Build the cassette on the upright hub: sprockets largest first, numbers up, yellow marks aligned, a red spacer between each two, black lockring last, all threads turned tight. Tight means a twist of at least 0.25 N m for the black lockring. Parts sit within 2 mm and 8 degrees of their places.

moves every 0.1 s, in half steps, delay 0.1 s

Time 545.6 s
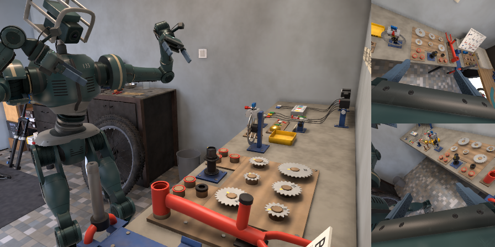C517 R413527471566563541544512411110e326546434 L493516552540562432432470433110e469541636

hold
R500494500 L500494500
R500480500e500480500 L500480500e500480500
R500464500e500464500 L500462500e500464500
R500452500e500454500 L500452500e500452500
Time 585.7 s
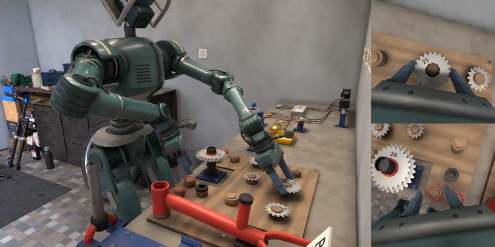C517 R500604453544590498496500400055e436527396 L575609435547583470446500416087e536540521

L444438536500526500500
L433446547501530502500
L427456550501532502500
L423464550500534500500
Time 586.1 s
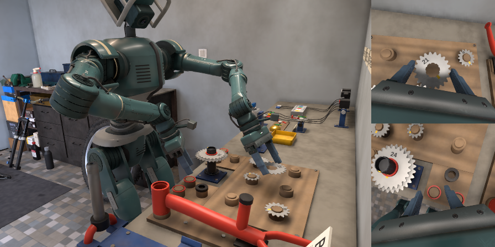C517 R500604453544590498496500400055e436527396 L565599442542583463433501426087e547530533

L421470552500534500500
L421476552500534500500e522474554
L419480553501536502500e517472548
L418482554501536502500
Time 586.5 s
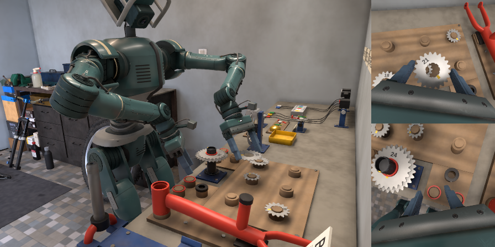C517 R500604453544590498496500400055e436527396 L546591454530583452415501447087e554524547

L418486554500536500500
L416490555500538500500
L424494552502534499500e507492535
L432498546502530499500e504494525
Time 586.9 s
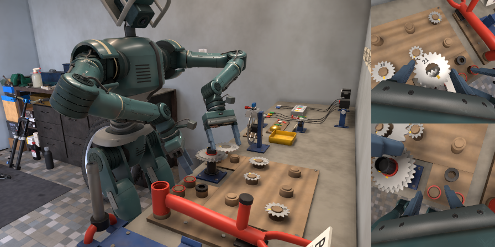C517 R500604453544590498496500400055e436527396 L529588466517583446404501471087e556521557

L446504535500524500500e502494516
L466510522501516502500e503502513
L483510511501508502500e501508507
L494506505e501504504
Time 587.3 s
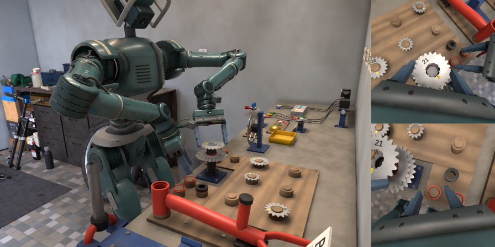C517 R500604453544590498496500400055e436528396 L519589473508583445401501486087e557521561

hold
hold
hold
hold
R500512500 L498504501
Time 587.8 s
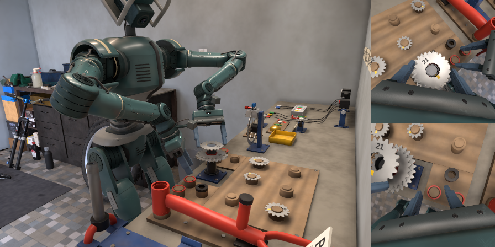C517 R500604453544590498496500400055e436527396 L519590473508583445401500486087e557521561

R501526502 L498508501
R502536503 L498510501
R502538503 L500510500
R500530500 L500510500
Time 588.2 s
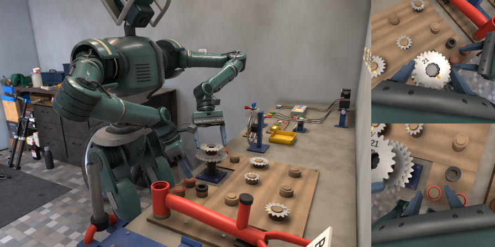C517 R500608453544590498496500400055e437530397 L519591473508583445401501486087e557522561

R500520500 L500512500
L500516500
R501504502 L498518501
R500502500 L498514501
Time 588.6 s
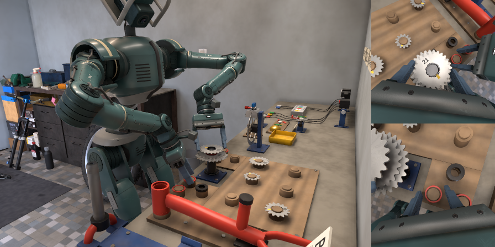C517 R500613453544590498496500400055e437533398 L519594473508583445401500486087e557524561

L498510501
L498506501500500500500
hold
hold
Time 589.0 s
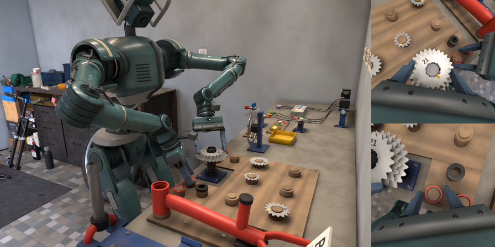C517 R501613453544590498496500400055e437533398 L519596473508583445401501486087e556526561

R500500500499500498483 L500502500500500500510
hold
R500500500500500500500
hold
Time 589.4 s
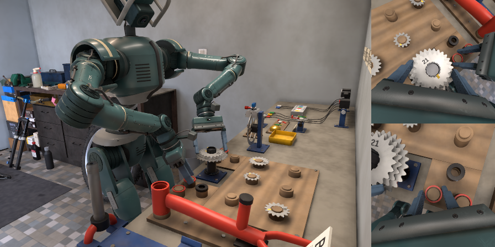C517 R500613453545589498496499400042e437534398 L518596473508583444401500486097e556527561

R500496500 L501500502
R501484502 L507486502e502480499
R502466503500500500495e503478495 L517472505502496499500
R510442510500498500500e513464497 L543464510503488500500
